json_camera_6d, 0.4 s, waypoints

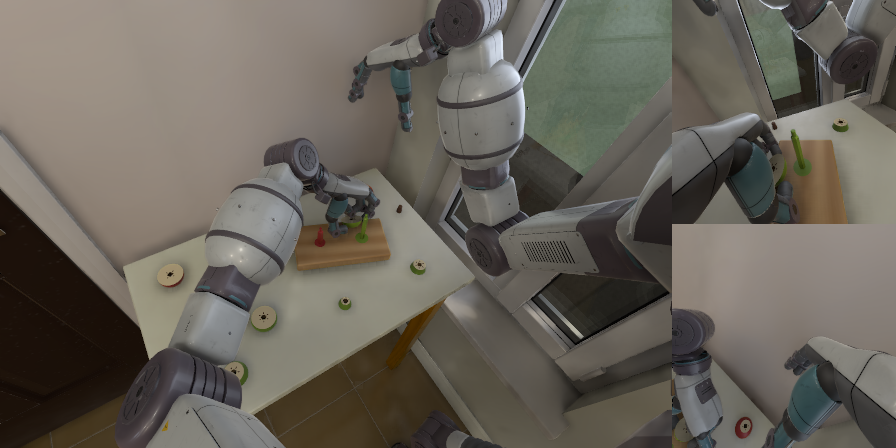R 95 -247 755, -6 60 79, -72 -58 38, 119, tips 21 -14 152, 30 130 154, 6 130 155. L 43 7 867, 11 77 63, -80 44 -40, 25, tips 24 -27 133, 25 -90 135, 9 -54 91. Camera 723, 6 -60 -79
{"right": {"position": [0.095, -0.247, 0.755], "rotation": [-0.691, 0.547, -0.472, -0.720, -0.579, 0.382], "gripper": 0.119, "thumb": [0.021, -0.014, 0.152], "index": [0.030, 0.130, 0.154], "middle": [0.006, 0.130, 0.155]}, "left": {"position": [0.043, 0.007, 0.867], "rotation": [0.585, 0.460, -0.668, -0.803, 0.442, -0.399], "gripper": 0.025, "thumb": [0.024, -0.027, 0.133], "index": [0.025, -0.090, 0.135], "middle": [0.009, -0.054, 0.091]}}

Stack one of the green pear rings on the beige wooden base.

{"right": {"position": [0.094, -0.247, 0.755], "rotation": [-0.691, 0.547, -0.472, -0.720, -0.580, 0.382], "gripper": 0.119, "thumb": [0.021, -0.014, 0.152], "index": [0.030, 0.130, 0.154], "middle": [0.006, 0.130, 0.155]}, "left": {"position": [0.041, 0.006, 0.863], "rotation": [0.585, 0.460, -0.668, -0.803, 0.442, -0.399], "gripper": 0.031, "thumb": [0.024, -0.022, 0.136], "index": [0.024, -0.094, 0.138], "middle": [0.009, -0.054, 0.092]}}
